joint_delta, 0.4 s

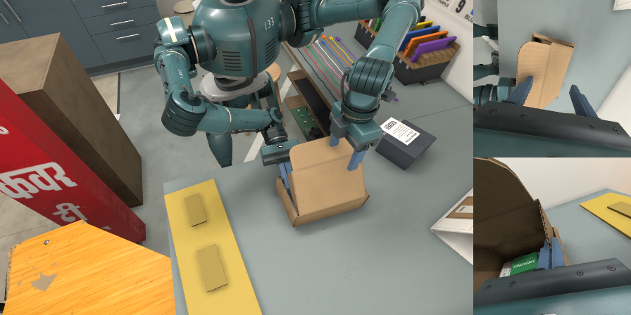R joints 97 8 -125 114 -160 99 134, 505 -41 94, 94 -14 -30, -16 -98 -7, 2. L joints 117 18 -110 76 -66 83 -41, 535 74 216, 9 -1 -100, 99 -7 9, 72. Torso joints 324. Base. Camera 801 -260 724, -57 15 -81, 34 94 -7

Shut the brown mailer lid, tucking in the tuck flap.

R501501502500503499497501 L487523489569480463541501 B500500500
